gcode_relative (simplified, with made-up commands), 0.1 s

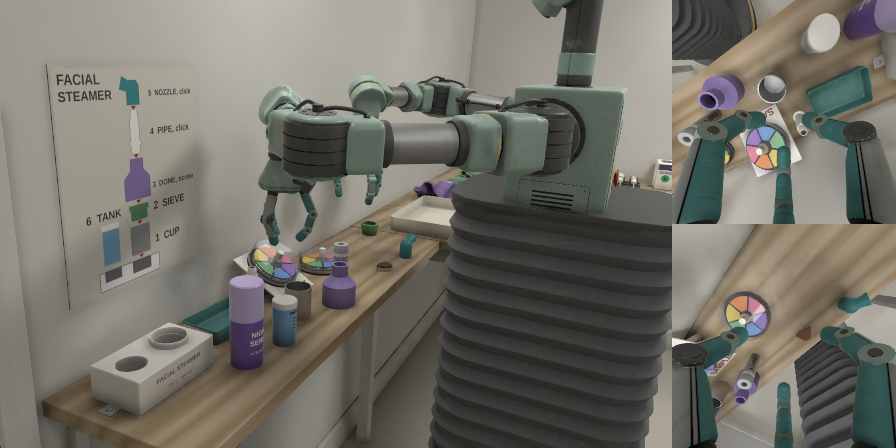R 483 -80 186, 1 0 -100, -96 -27 -1, 91, tips 0 -53 146, 47 27 146, -46 27 146. L 487 269 170, 0 0 -100, -3 100 0, 48, tips 0 32 146, 28 -16 146, -27 -16 146. Base. Camera -87 1177 502, 43 -86 -28, -89 -46 4

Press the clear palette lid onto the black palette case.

T1 G91 G1 X0.0 Y0.0 Z0.0 A0.0 B0.0 C0.0 S91.1
T2 G91 G1 X0.4 Y0.3 Z-0.3 A0.0 B0.0 C0.0 S47.9
